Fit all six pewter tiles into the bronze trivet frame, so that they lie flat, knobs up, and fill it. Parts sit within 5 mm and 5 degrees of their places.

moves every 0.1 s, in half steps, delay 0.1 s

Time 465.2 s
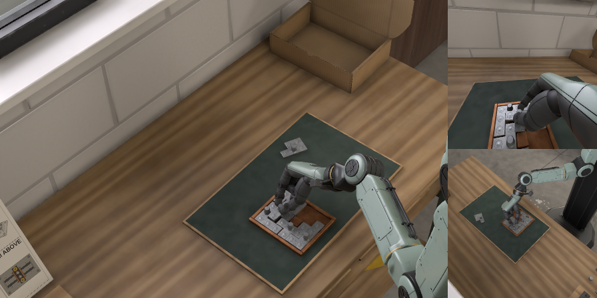C548 R517856523451585479461501592001t522541649i522568651m508554576r486552568e579801426

R499504502
R500508500
R500508500
hold
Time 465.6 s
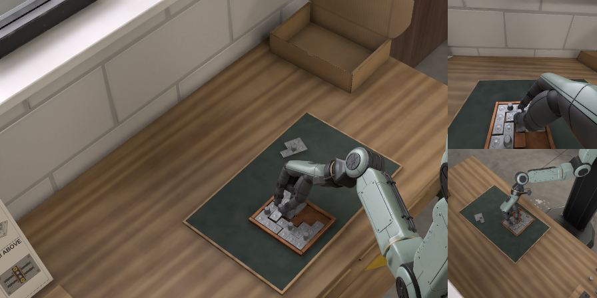C548 R517856524453585475455501589001t522541649i522568651m508554576r486552568e578800429

R503508499500498500500
hold
R501508498500500500500
hold
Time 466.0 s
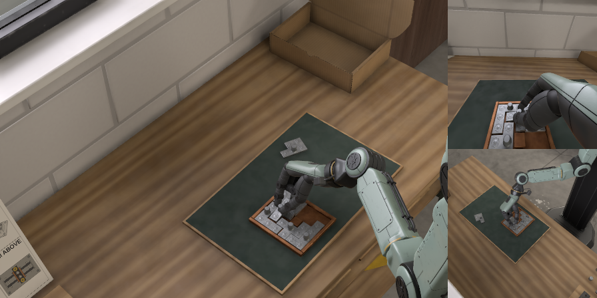C548 R517856524453585475454501589001t523541649i522568651m508554576r486552568e578800430

hold
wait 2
R503500499495502507500
R504494499493502514500
R504494501494502517500
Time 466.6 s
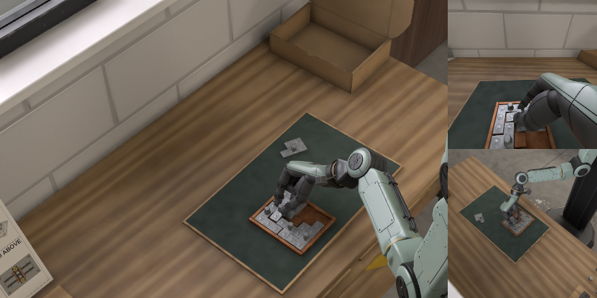C548 R517856524450582474455501589001t522541649i522568651m508554576r486552568e578800430

R502500501495502515500
R501508498
R501510498
R500506500
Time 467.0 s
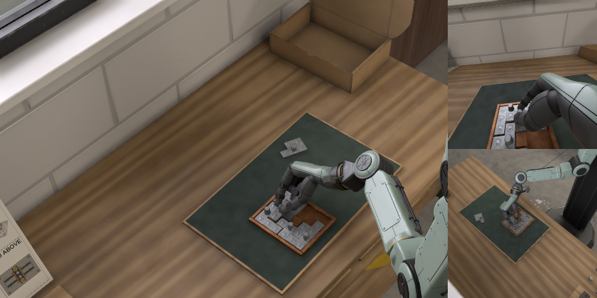C548 R517857524443577472456500590001t521541649i522568651m508554576r486552568e579800431

R499504502
R500504500
R500504500
hold
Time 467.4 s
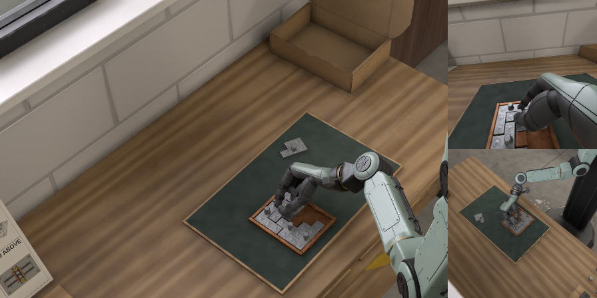C548 R517857524443577472456500590001t521541649i522568651m508554576r486552568e579800431

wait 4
Rt500508498i501492497
R500500500t500499500i500499500
Ri500501500
R500498500
R500490500t500500499i500501500
R501480503500504500500t500499500i500501500
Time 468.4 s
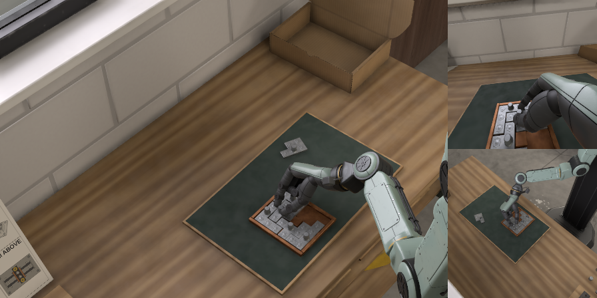C548 R517857524443577472456500590004t522539649i522570651m508554576r486552568e579800431

R504468512500514500500t500495500i499505499m500500501r500500501
R506462524501524498500t499494500i499508499m500501504r500498505
R511472536501538498500t499496500m500500506r500499506
R514486545501548498500t498500500i499503500m500499505r500499506
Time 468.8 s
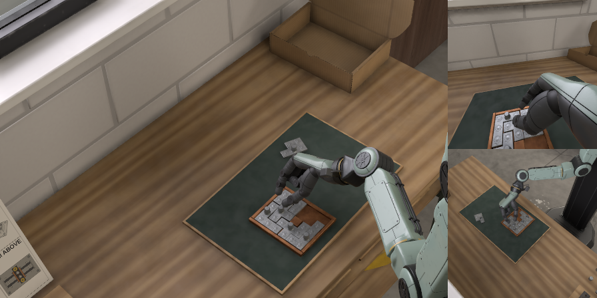C548 R518850528440578480469500595012t521534649i521576650m508554579r486551571e579801428

R513496547501550496500m500498508r500499506
R511498546501548496500m500499506r500498505
R510500542501546496500t500501500m500499504r500498504
R509500539499544496500m500500503r500499502
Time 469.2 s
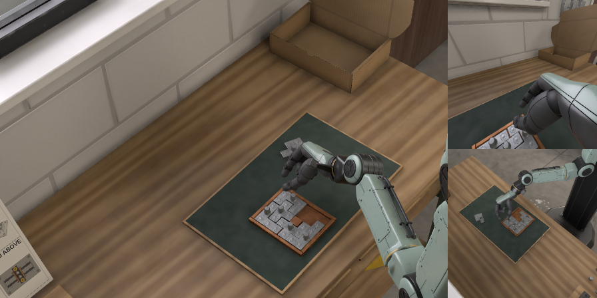C548 R521849539439579503505501600012t519535649i520578650m508552587r486549578e579801424

R507500539499542496500
R507500539501540496500
R507502539501540496500
R507502541499542496500
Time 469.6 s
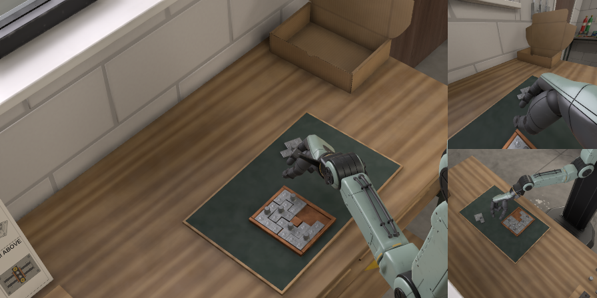C548 R523849550445580523540501592011t520535649i520577650m508552589r486548580e576801427

R506500543499542497500
R506500543499544497500
R507502547498548495500
R507500551498552495500
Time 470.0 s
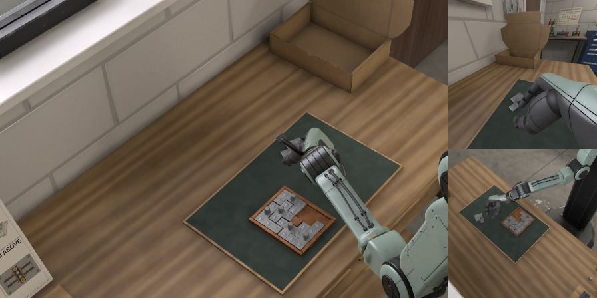C548 R525849560457582539568501573011t520535649i520577650m508552589r486548580e570798436

R506502553497552497500
R506506549497548497500
R504510536497536497500
R501512520497520497500
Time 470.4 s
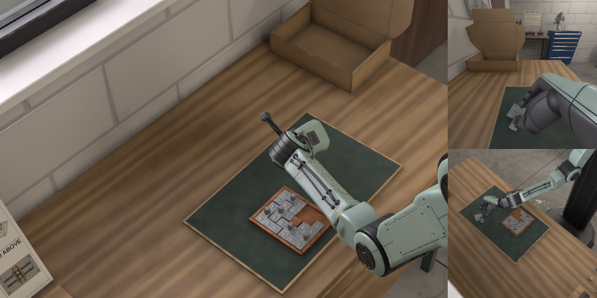C548 R527850570472583549588501548011t520535649i520577650m508552589r486548580e561793448

R502510507499510497500
hold
R500500500
hold
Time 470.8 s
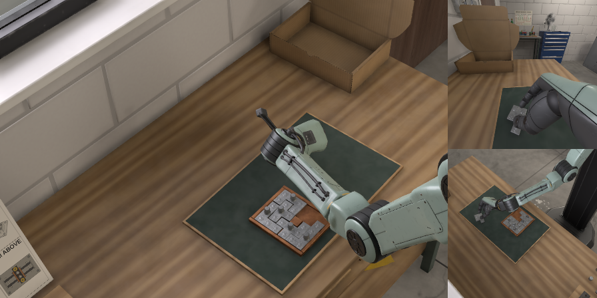C548 R528852572477583550591500542011t520535649i520577650m508552589r486548580e557790454

hold
R500516500
R500530500
R500530500
